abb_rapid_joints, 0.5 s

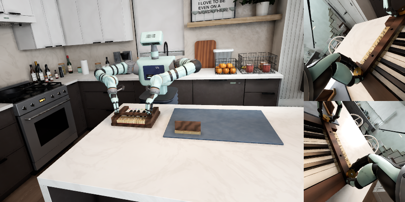R joints 84 51 -73 85 88 -63 48, 617 -116 994, 0 0 -100, 89 45 0, 19, tips 12 21 104, 20 53 105, 6 53 105. L joints 94 50 -87 89 83 -64 78, 613 115 994, 0 -1 -100, -99 17 0, 18, tips 16 -23 104, 19 -56 106, 5 -52 104. Torso joints 261. Base. Camera 1672 482 1450, -90 -30 -33, -29 95 -8
T_ROB_R: MoveAbsJ [84.5,50.8,-72.7,85.2,88.5,-62.7,48.3], vmax, fine, tool0;
T_ROB_R: g_MoveTo 19.2;
T_ROB_R: Set_thumb [11.8,21.3,104.0];
T_ROB_R: Set_index [20.1,53.0,105.0];
T_ROB_R: Set_middle [6.1,53.0,105.0];
T_ROB_L: MoveAbsJ [94.3,50.5,-86.9,89.1,82.8,-64.3,78.0], vmax, fine, tool0;
T_ROB_L: g_MoveTo 18.3;
T_ROB_L: Set_thumb [16.1,-23.2,104.4];
T_ROB_L: Set_index [19.2,-56.0,105.9];
T_ROB_L: Set_middle [5.1,-52.2,104.1];
Set_torso [261.5];
Set_base [0.0,0.0,0.0];

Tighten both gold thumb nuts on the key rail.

T_ROB_R: MoveAbsJ [86.1,50.2,-74.8,87.2,84.0,-66.5,62.5], vmax, fine, tool0;
T_ROB_R: g_MoveTo 4.0;
T_ROB_R: Set_thumb [17.7,44.5,95.8];
T_ROB_R: Set_index [18.3,41.8,100.7];
T_ROB_R: Set_middle [4.7,40.8,99.8];
T_ROB_L: MoveAbsJ [93.6,51.9,-86.3,88.7,85.6,-58.5,64.8], vmax, fine, tool0;
T_ROB_L: g_MoveTo 2.7;
T_ROB_L: Set_thumb [11.9,-48.3,95.3];
T_ROB_L: Set_index [18.2,-38.0,99.9];
T_ROB_L: Set_middle [5.1,-45.2,101.1];
Set_base [0.0,-0.2,0.0];
